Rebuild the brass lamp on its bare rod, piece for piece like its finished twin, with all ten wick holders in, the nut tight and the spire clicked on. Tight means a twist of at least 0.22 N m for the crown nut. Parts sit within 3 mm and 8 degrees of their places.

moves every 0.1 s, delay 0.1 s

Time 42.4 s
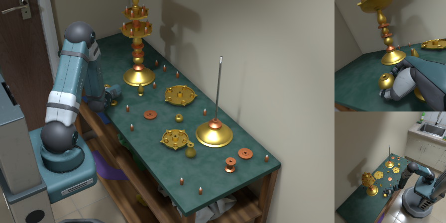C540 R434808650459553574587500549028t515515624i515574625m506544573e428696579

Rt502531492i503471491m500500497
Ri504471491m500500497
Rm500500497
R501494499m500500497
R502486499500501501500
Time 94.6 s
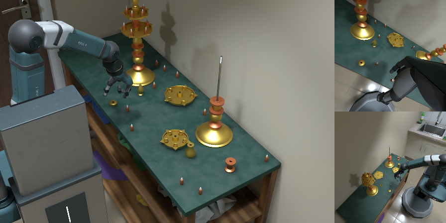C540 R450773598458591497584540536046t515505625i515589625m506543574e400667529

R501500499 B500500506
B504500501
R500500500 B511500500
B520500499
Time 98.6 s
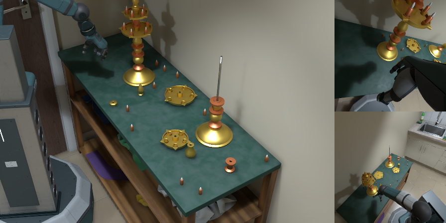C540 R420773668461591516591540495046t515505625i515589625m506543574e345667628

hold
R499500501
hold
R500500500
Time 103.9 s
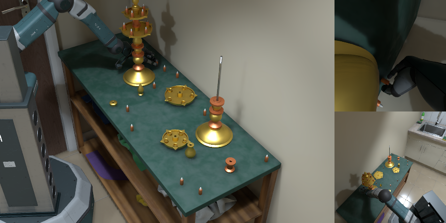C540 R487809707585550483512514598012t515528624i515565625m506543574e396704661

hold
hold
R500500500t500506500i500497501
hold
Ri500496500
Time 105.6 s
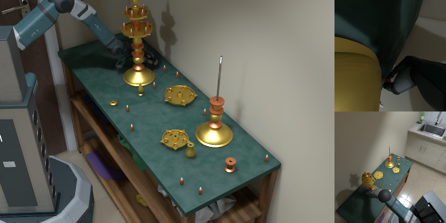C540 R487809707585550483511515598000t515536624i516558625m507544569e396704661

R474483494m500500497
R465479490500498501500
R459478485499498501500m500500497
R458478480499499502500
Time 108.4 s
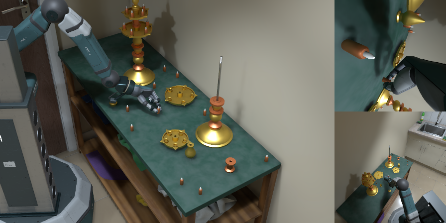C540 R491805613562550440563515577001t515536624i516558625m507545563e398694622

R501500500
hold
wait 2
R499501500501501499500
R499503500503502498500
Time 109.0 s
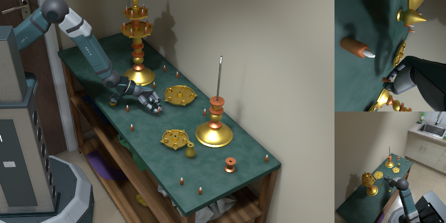C540 R492805612562550440563515577001t515536624i516558625m507545563e399695622

R500506499504502497500
R500508499503502497500
R500509500502501498500
R499508500501501499500
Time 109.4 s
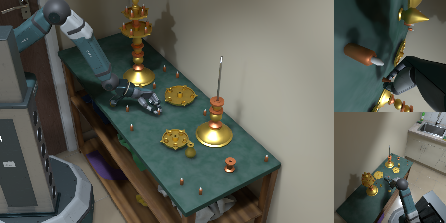C540 R491807612562550440565509575001t515536624i516558625m507545563e400697622

R499505500
R500502500
R500501500500500500500
hold
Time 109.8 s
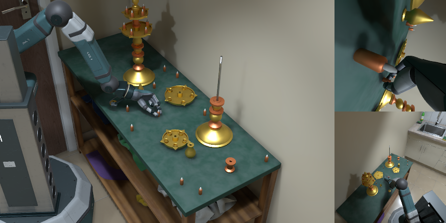C540 R491809612563550440566507575001t515536624i516558625m507545563e402698622

R500500500t504515495
hold
hold
hold
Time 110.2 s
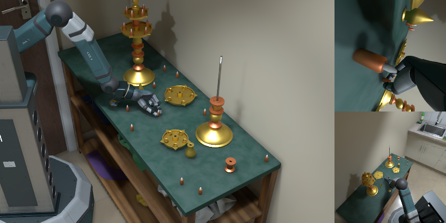C540 R491809612563550440566507575001t515536624i516558625m507545563e402698622

R500500500
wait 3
Rt503514495
Rt501507498i501493498
R500501500t500499500i500501500
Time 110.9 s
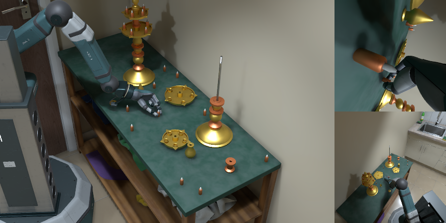C540 R491809612563550440566507575001t515536624i516558625m507545563e402698622

Rt500498500i500502500
Rt500496500i499504500
Rt500488500i499512500m500499503
Rt500476500i499524500m500499504
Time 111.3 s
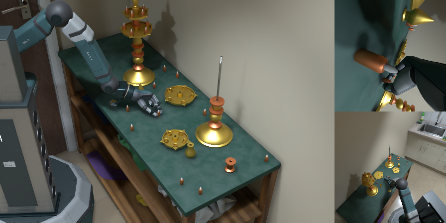C540 R491809612562550440566507575004t515533624i516560625m507545562e402698622

Rt500478500i500522500m500499508
Rm500499507
Rm499500506
Ri500501500m499500504
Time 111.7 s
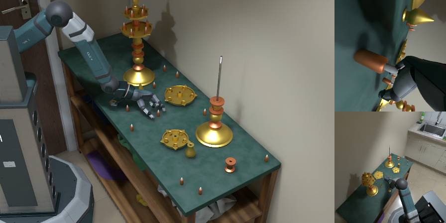C540 R491809612562550440566507575036t515512624i515582626m507543568e402698622

hold
Rm500500502
R498493502501500500500
R493481506503500501500
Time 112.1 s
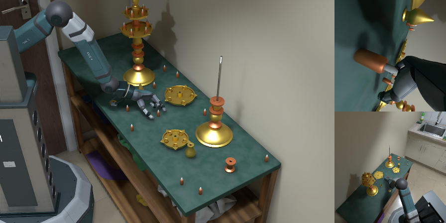C540 R491809612563550440566507575040t515508624i515585625m506543574e402698622

R488474510506501503500
R485474513510503505500
R484479514513505507500
R484484514514506508500
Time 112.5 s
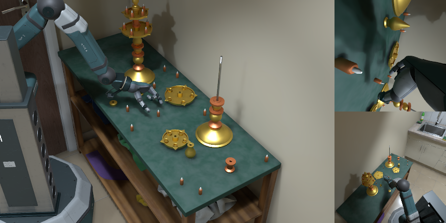C540 R488802615560555443567505574040t515508624i515585625m506543574e394690623

R484489514515507509500
R485492514515508509500
R485493513514509509500
R485493512514509509500
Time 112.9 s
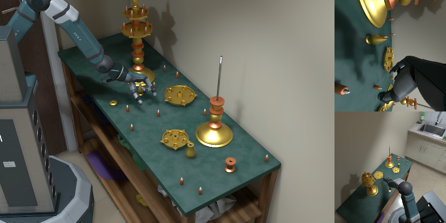C540 R481796622548573451573498568040t515508624i515585625m506543574e385683625

R486494512513509509500
R486495513513510509500
R486495513513510509500
R486495512512511509500
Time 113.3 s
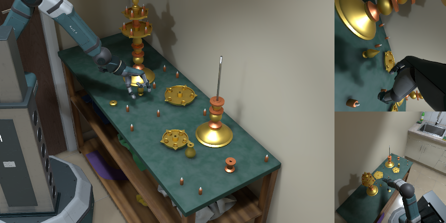C540 R473794628530588463583495555040t515508624i515585625m506543574e379679626

R486496511512511510500
R487496512511511510500
R486496512511512510500
R486496512511512509500
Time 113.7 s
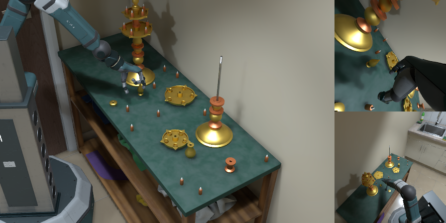C540 R466792633512596476592499540040t515508624i515585626m506543574e375676627

R486496512510512509500
R486497512509513510500
R486497512509513510500
R485497512508513510500
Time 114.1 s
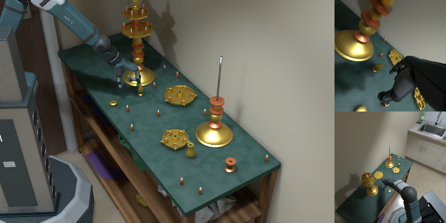C540 R460791638498599488597505525040t515508624i515585626m506543574e372675628

R485497512508514510500
R485498512507514510500
R485498512507514510500
R485497513506514509500
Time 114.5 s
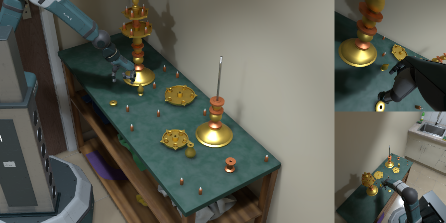C540 R453790644481598504598519505040t515508624i515585626m506543574e370674628

R485497513506515510500
R484498512505515510500
R486498511504513509500
R488498510503510507500
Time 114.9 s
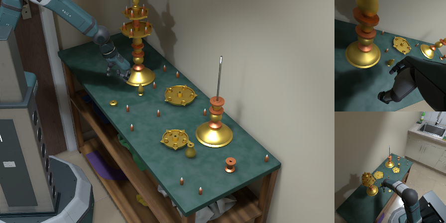C540 R447789649471594516594531488040t515508624i515585626m506543574e368673629

R493498507502507505500
R497499503
hold
hold
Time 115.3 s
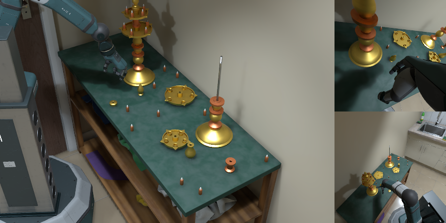C540 R442788653465591524589540477040t515508624i515585626m506543574e367673630

B500500501
R500500500500500500500 B500500510
B500500525
R500500501 B500500542
B500500556
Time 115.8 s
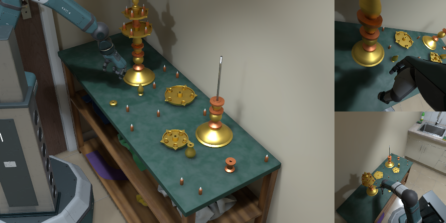C540 R441788655465591523589540479040t515508624i515585626m506543574e366673631

R499500501 B500500565
B500500570
B500500570
B500500566
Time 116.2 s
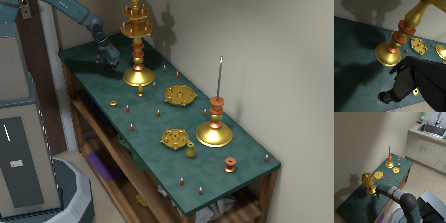C540 R430788674461591516591540496040t515508624i515585626m506543574e362673636

B500500556
B500500543
R501500500 B500500527
B499500511
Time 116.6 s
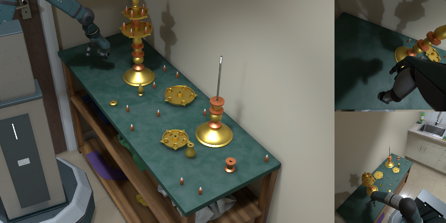C540 R418788689459591509591540512040t515508624i515585626m506543574e357673640

R501500499 B495500502
B488500499
B479500499
B470500499
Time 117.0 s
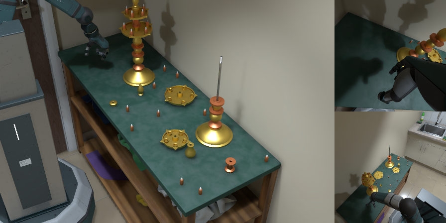C540 R418788689459591508591540513040t515508624i515585626m506543574e357673639

B462500499
B456500500
B449500500
B443500500
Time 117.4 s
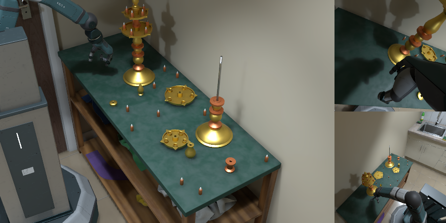C540 R424788675459591508591540513040t515508624i515585626m506543574e364673625

B437500499
B433500499
B430500499
B428500500
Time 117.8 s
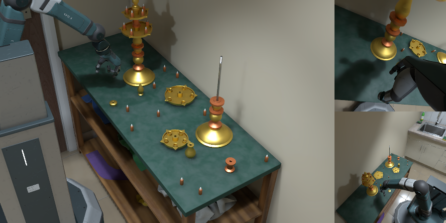C540 R434788655459591508591540513040t515508624i515585626m506543574e375673602

B427500500
B427500500
B428500499
B430500499
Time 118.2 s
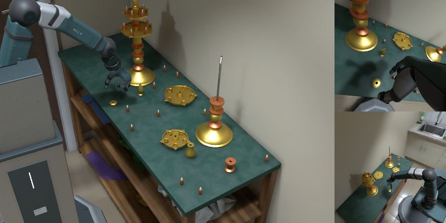C540 R449788624459591508591540513040t515508624i515585626m506543574e388673574

B433500500
B437500500
B442500500
B448500499
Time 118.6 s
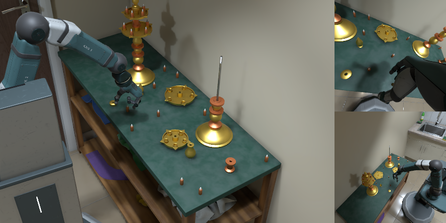C540 R461788598459591508591540513040t515508624i515585626m506543574e400673548

B454500500
B461500500
B469500500
B477500500
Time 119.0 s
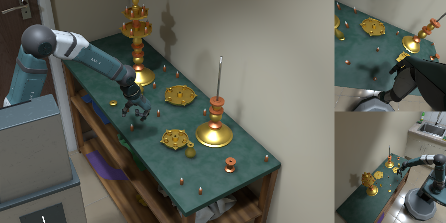C540 R469788580459591509591540513040t515508624i515585626m506543574e409673530

B486500500
B494500499
B499500491
B500500477
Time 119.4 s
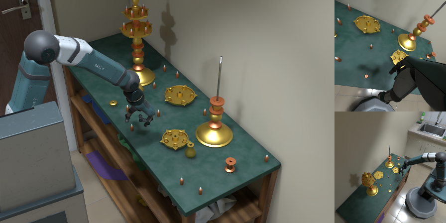C540 R472788574459591509591540513040t515508624i515585626m506543574e412673524

B500500460
B500500445
R500500500 B500500435
B500500431
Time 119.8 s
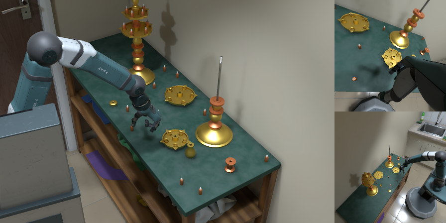C540 R479788567460591512591540505040t515508624i515585626m506543574e415673522

R501500499 B500500430
B500500434
B500500442
B500500455
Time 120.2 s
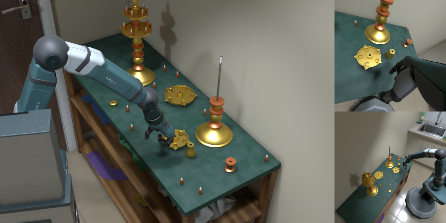C540 R492788547463591520591540487040t515508624i515585626m506543574e420673516

R499500500 B500500470
R499500501
hold
hold
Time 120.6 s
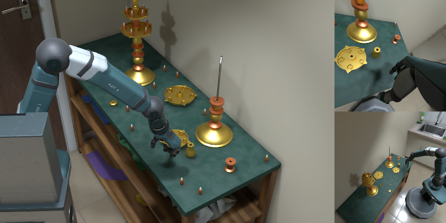C540 R498788535465591524588540476040t515508624i515585626m506543574e422673513

hold
hold
R504500503502502496500
R508499507503504492500
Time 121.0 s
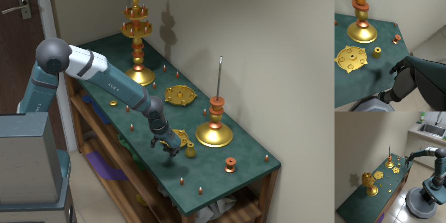C540 R498788536465591524589540477040t515508624i515585626m506543574e422673513

R511499510505506489500
R513500511507508487500
R515500512508508485500
R515500512509508485500
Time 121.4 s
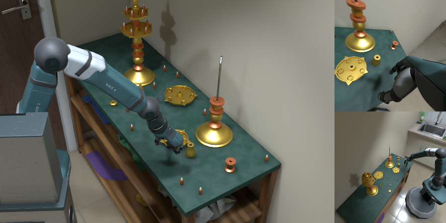C540 R503788540481593532591529471040t515508624i515585626m506543574e421672514

R515500512510508485500
R515500512510508486500
R515501512510507486500
R515502512511506486500
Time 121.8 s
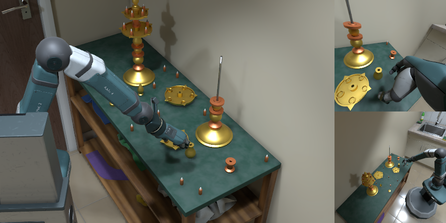C540 R510788545505589545592513464040t515508624i515585626m506543574e422673515

R515503511511506487500
R514505511510505489500
R511510508508503492500
R508513505505502494500
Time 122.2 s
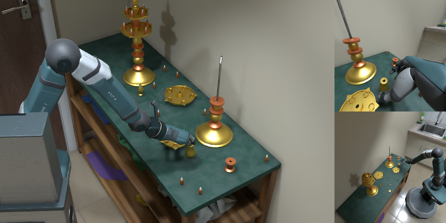C540 R517788550523580556591504458040t515508624i515585626m506543574e429676517

R504510503
hold
hold
hold
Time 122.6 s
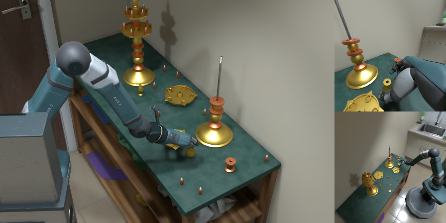C540 R520792552529574560590500456040t515508624i515585626m506543574e434679519

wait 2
R503506500
R507512500
R508520500500501500500
R507524500
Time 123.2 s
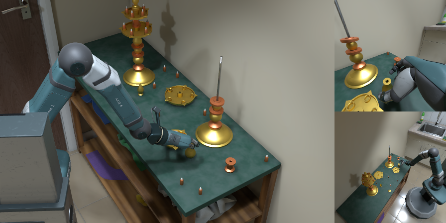C540 R521795552529575560590500456040t515508624i515585626m506543574e437681520

R505526500
R504523500
R501517500
R500511499
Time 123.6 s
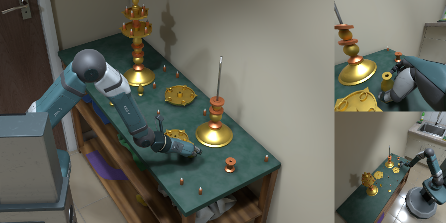C540 R524805552530574560589500455040t515508624i515585626m506543574e445688522

R500505500
R500502500
hold
hold
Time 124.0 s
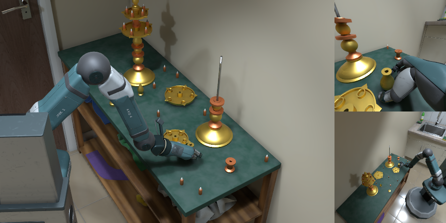C540 R524808552530574560589500455040t515508624i515585626m506543574e447690522

hold
R500500500t500507500i500494500
Rt500513500i500488500
Ri500488500
Rt500510500i500488500
Rt500509500i500494500
